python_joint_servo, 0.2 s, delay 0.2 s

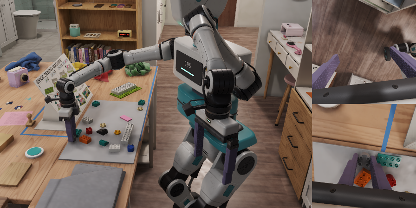R joints 78 29 -86 55 82 -83 58, 602 -256 35, 0 0 -100, -53 -85 0, 30. L joints 143 -10 117 103 40 71 110, 355 471 286, 0 0 -100, 0 -100 0, 128. Torso joints 303. Base. Camera 838 1064 861, -41 -79 -45, -89 45 1
right.servo_j([1.369, 0.501, -1.495, 0.965, 1.439, -1.449, 1.018])
right.gripper.move(0.030)
left.servo_j([2.489, -0.181, 2.049, 1.790, 0.692, 1.245, 1.915])
left.gripper.move(0.128)
torso.move(0.303)
base.move(0.000, 0.000, 0.000)

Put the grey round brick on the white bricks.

right.servo_j([1.382, 0.774, -1.461, 1.299, 1.446, -1.509, 1.135])
right.gripper.move(0.020)
